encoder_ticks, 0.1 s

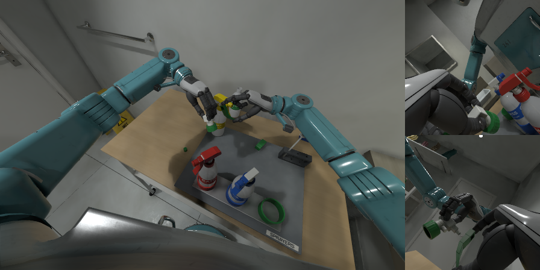R joints 56 23 -46 69 135 -65 -74, 511 -11 1065, -13 80 -59, 8 60 79, 47, tips 16 5 124, 15 89 125, 6 45 63. L joints 73 24 -57 65 134 -96 -80, 447 64 1088, -33 -46 -82, 46 68 -57, 14, tips 15 -29 124, 21 -60 124, 4 -56 126. Torso joints 347. Base. Camera 129 15 1396, 61 12 -78, 20 -98 0
2688,2315,1525,2828,3581,1303,1201,47,16,5,124,15,89,125,6,45,63,2880,2322,1394,2784,3568,958,1138,14,15,-29,124,21,-60,124,4,-56,126,347,0,0,2048

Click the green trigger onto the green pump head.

2678,2315,1522,2858,3573,1320,1207,31,17,18,124,16,78,125,6,45,63,2880,2322,1394,2783,3569,958,1138,0,13,-39,121,21,-58,123,5,-49,123,347,0,0,2048
